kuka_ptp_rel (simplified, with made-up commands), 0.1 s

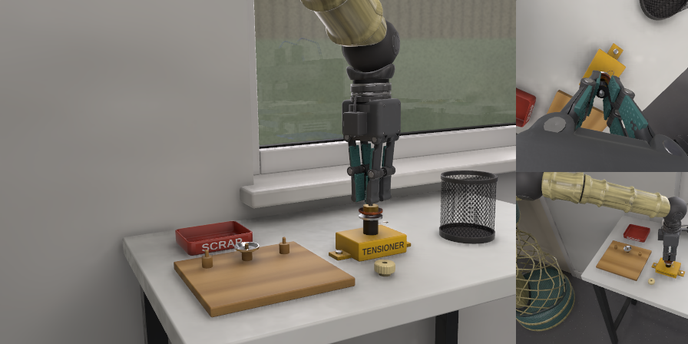R joints 124 47 15 64 -44 -63 -161, 821 -700 1037, 0 -1 -100, -48 -88 0, 17. Torso joints 735. Base. Camera -9 -852 1222, 91 38 -18, 38 -92 -4

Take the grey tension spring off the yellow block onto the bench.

PTP_REL {A1 0.54, A2 -0.08, A3 -0.09, A4 -0.08, A5 0.05, A6 -0.55, A7 -0.05}
GRIP(13.3)
